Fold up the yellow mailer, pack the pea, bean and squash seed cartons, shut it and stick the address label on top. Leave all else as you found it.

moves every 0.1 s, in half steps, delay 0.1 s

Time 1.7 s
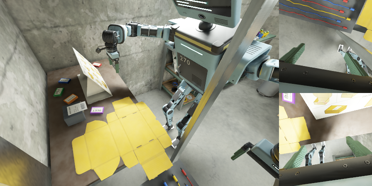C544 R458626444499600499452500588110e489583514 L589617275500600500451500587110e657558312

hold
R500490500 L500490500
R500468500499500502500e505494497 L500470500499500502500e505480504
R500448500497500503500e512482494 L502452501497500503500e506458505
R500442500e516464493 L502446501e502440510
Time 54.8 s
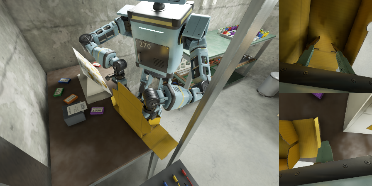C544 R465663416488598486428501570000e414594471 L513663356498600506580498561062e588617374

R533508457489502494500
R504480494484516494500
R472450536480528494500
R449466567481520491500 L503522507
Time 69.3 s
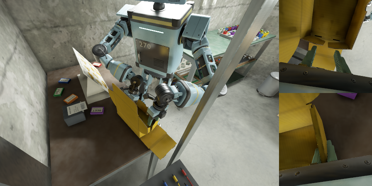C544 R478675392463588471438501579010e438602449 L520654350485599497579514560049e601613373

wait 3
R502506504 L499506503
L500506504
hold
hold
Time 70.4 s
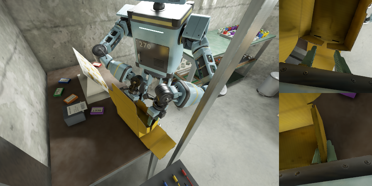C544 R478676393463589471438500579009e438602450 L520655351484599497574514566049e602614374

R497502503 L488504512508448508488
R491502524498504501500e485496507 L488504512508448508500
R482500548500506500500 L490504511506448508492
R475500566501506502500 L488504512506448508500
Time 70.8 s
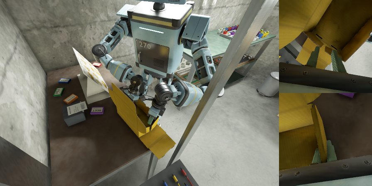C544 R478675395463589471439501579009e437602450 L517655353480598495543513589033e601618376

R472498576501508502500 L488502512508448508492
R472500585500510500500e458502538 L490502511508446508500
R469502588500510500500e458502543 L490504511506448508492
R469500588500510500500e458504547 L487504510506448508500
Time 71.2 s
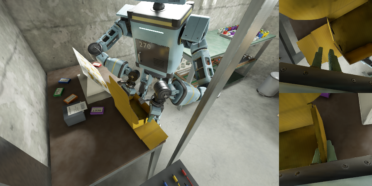C544 R472675411461588474444500583009e428602458 L515655355477597491504510599017e600623380

R469500588500510500500e460504548 L489504509508452508492
R472500585500510500500e465504549 L494502507504470505500
R474502579502508499500e468504547 L499502503
R477500567503508501500 L500502500500498500500
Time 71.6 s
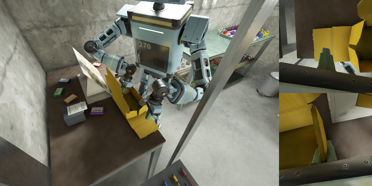C544 R466675430460588476450501587009e419603468 L513656357475596488471505596000e598627383

R481504556501506502500
R488510532500504500500
R495516513
R499514503
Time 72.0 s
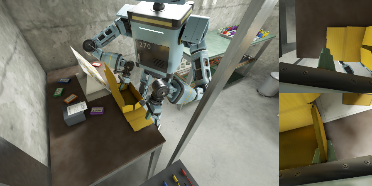C544 R462676441459589478454501589009e415604476 L513656357475596487470505595000e598627383

R499514503
hold
hold
hold
L500498500
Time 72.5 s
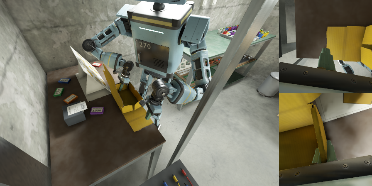C544 R462676441461590479454501589009e414603477 L513656357475596488470505595000e598627383

L500494500
hold
L498496501
hold
hold
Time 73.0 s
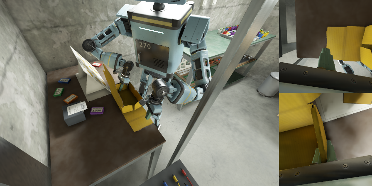C544 R462676441461590479454501589009e414603477 L513655357475596487470505595000e598627383

hold
L499530492506498489500
L497560484513496479500
L496572482515494474500
L497568484513494475500
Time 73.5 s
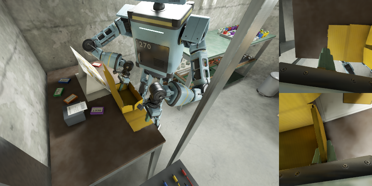C544 R462676441461590479454501589009e414603477 L512662356483598492469503595000e593627382

L497564488511496480500
L498558490507498486500
L498548496503498492500
L498536501
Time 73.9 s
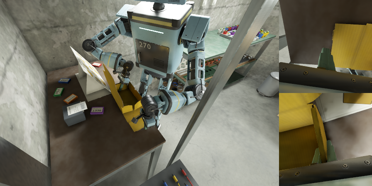C544 R462676441461590479454501589009e414604477 L512676353499600500467500594000e584628382

L499520503
L499506503
hold
hold
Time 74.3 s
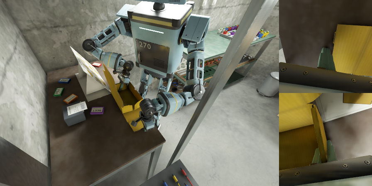C544 R462676441461590479454501589009e414603477 L512680353500600500466500594000e583628383

L491504515
L485502524
L484502523
L491498510
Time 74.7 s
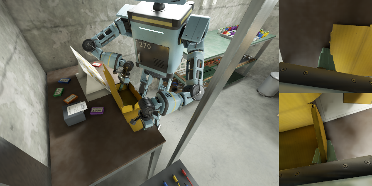C544 R462676442461590479454500589009e414603477 L510680355501600499466501594000e582629384

L493494510502502504500
L493486510501502506500
L494480511499502507500
L494478511499502507500
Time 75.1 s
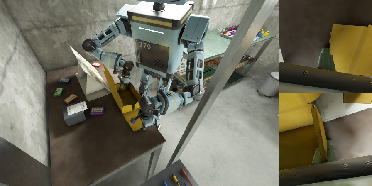C544 R462676442461590480455500589009e414604477 L510678355498600498466501594000e582629384

L496486511501502506500
hold
hold
hold
L493482514500502504500
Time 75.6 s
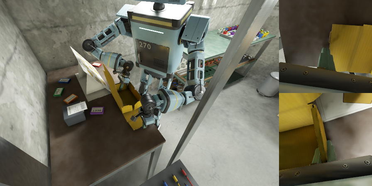C544 R462676442461590480454500589009e414604477 L510676356496600497466502594000e584629384

L487462521497502508500
L483454531498502510500
L480456539499502512500
L475464548499500513500
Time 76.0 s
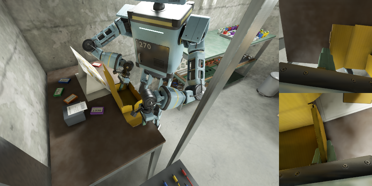C544 R462676442461590480455500589009e414604477 L508669358492599494467503594000e585629384

L472472554500500515500
L468484560506502513500
L469496562509502509500
L468506560510500507500
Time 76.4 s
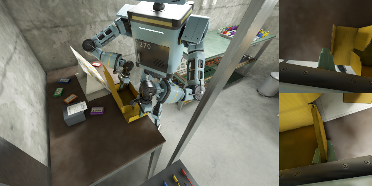C544 R462677442461590480454500589009e414604477 L503663369482598494466500594000e585631386

L474510551511498506500
L497480508512484512500
L524452461514472518500
L542466427517480514500
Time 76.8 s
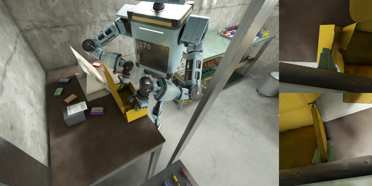C544 R462676442461590479454501589009e414604477 L498662377476597501462490592000e583635390

L546504412518494507500
L542538418522500499500
L532562440524504494500
L513578475522506490500
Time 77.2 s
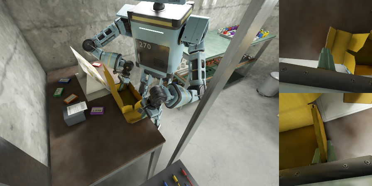C544 R462676442461590479454500589009e414604477 L507661361470595512455475586000e590631386

L495582509519506489500
L478562540508504488500
L471536557495502489500
L468518560487502490500
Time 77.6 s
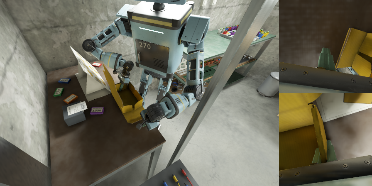C544 R462677442461590479454500589009e414604477 L507677361478594526456467584000e585632387

L472510554485500491500
L478504540490500493500
L485498526497500499500
L492486517500500504500
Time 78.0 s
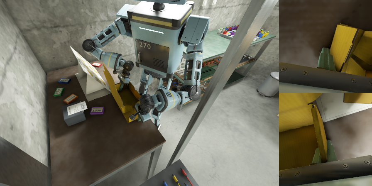C544 R462676442461590479454501589009e414604477 L502679372484597517455478586000e581635391

L494476516503500507500
L493482514
hold
hold
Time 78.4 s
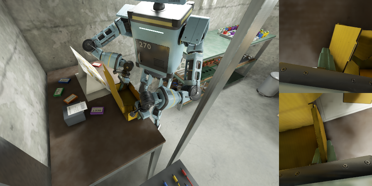C544 R462677442461590480454500589009e414604477 L501675373482597516455477586000e582636391

L493482514503500507500
L489462520504498514500
L484454529507496516500
L481456537510496517510
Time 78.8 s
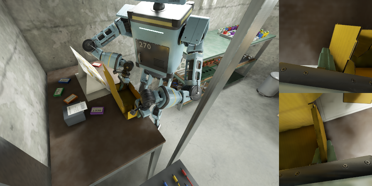C544 R462677442461590480454500589009e414604477 L500671374478596517455475586000e583636391

L477464543512498517509
L476472545511498515530
L481472537506498513500
L485468526499498512536
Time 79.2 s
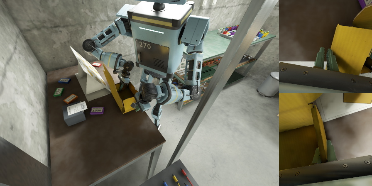C544 R462677442461590480454500589009e414604477 L496663382467592522457464583016e584638394

L482482528496498506500
L480504538495500498524
L477522541485500487500
L480532538473502479500
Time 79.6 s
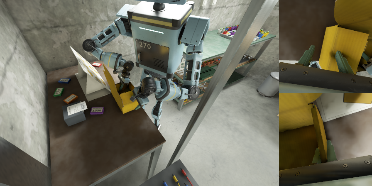C544 R462677442461590479454500589009e414604477 L493659389463591519457465583065e582639396

L482540528464500483500
L485544515457498493485
L488542503458498499500
L491534491463500506472
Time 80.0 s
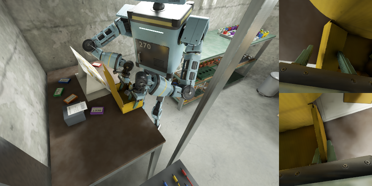C544 R462677442461590479454500589009e414604477 L489667395472596496454491588068e577640398

L493524484474500510500
L494518481483500512491
L493512484493500514500
L496508480498500516484
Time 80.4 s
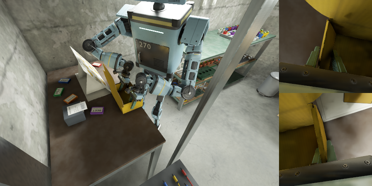C544 R462677442461590479454500589009e414604477 L487672394466591476454506589032e580642400

L498506481503500512500
L501504487505500506490
L501504488502498504491
L500502489498498501492
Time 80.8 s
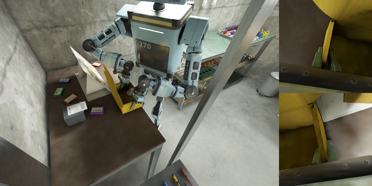C544 R462677442461590479455501589009e414604477 L486673392458589479455500589015e584642400

L501500493497498499494
L499500494499498498495
L499500494500498500495
L499500494498498501495
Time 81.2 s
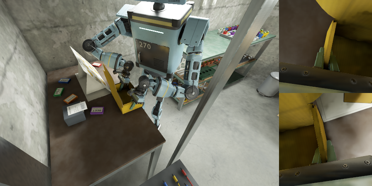C544 R462677442461590479455501589009e414604477 L486673391458588479455499589009e585642400

hold
hold
L498500496
hold
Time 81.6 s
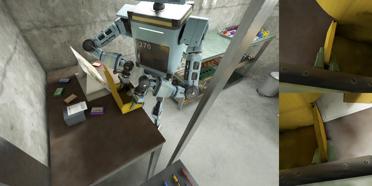C544 R462677442460590479455501589009e414604477 L486673391458588479455500589008e585642400

L498500496500498500508
L498504496
L498514496
L498522496
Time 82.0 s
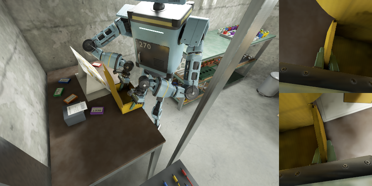C544 R462677442461590480455501589009e414604477 L486673391458588479455500589009e585642401

L500532496499498498508
L501536497
L501536497e505502502
L501540497
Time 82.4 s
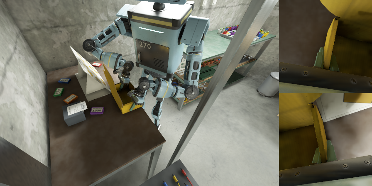C544 R462677442461590479455501589009e414604477 L486676391458588479454500589010e585643401

L501540497
L500536496499500503500
L498536496
hold
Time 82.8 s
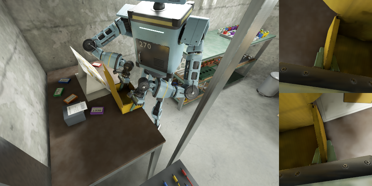C544 R462677442461590479455501589009e414604477 L486677391460589479454500589010e584642401

hold
hold
R501498502498498505521 L498524496497500503510
R502486504 L499512498497500503505
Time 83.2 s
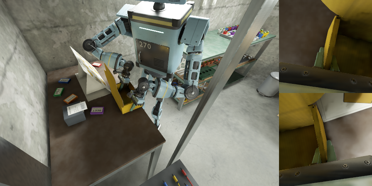C544 R462677442460590479455501589009e414604477 L486677391460589479454500589010e584642401

R508466508500498500500e499486492 L499502498
R515450509504498494509e493474494 L500490500498500505509
R516438512511498480500e478458514 L507474501499500503500
R515428515518500468505e463444536 L517458503502500499519
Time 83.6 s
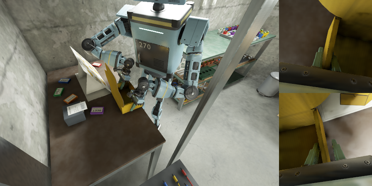C544 R464670444462590480454500589035e413601476 L487676391460589479454500589015e584643400

R512422517523500457500e457436552 L521446504505500496500
R511424515524500456505 L525438502506500495520
R509452509516500471500 L529430500508500492500
R505484502 L529426491505504491500
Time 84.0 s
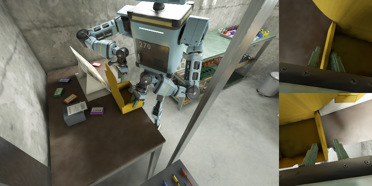C544 R466654447489599495454500589045e405589486 L491664392462591482454499589035e585640397

L541446464491518491500
L555464432477534488500
R500502500 L561474416468542488500
L561478411466544487497
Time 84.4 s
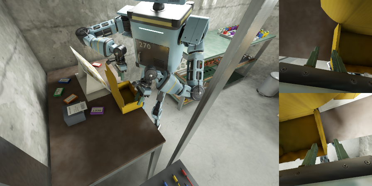C544 R467651447494600497454500589045e404588487 L500652384466592480467508594035e589634388

L561482411466544487500
L559480412466544487500
L560480414466544487500
L556480420468540488500
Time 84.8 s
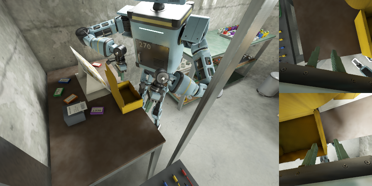C544 R467651447494600497454500589045e404588487 L513647365466588467501535594032e606621380

L534488450480526494500
L512496482
hold
hold
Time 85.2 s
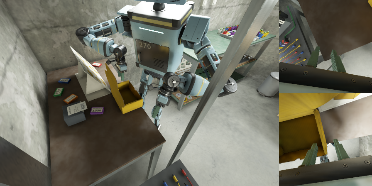C544 R467651447494600497454500589045e404588487 L521644353463584461521548585032e617613378

hold
hold
R500500500 L501504502
R500498500 L501506502
hold
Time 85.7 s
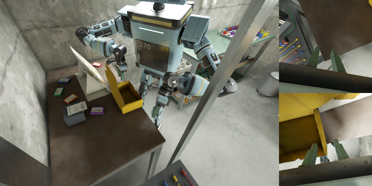C544 R467651447494600497454500589045e404588487 L521644353463584461520548585032e617613378

L500502500
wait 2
B499499503
B494495512
B489488526
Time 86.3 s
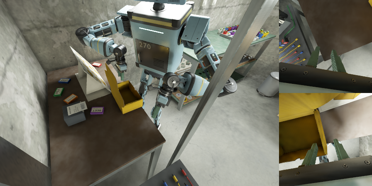C544 R467651447494600497454500589045e404587487 L521645354463584461520548585032e617613379

B483481540
B478476551
B474472560
B472468568
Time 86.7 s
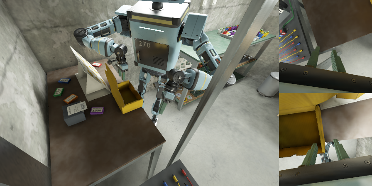C544 R469651449494600496444500583045e402587482 L533645362468584457511548587032e626613398

B471465573
B470465574
B470465573
B471467570
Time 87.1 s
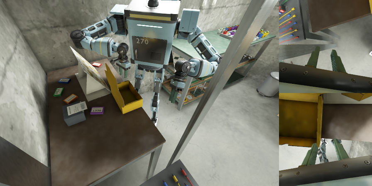C544 R472651454495600495428500569045e400587471 L553645383477584451492548587032e636613437

B473470565
B477474556
B481479545
B486485533
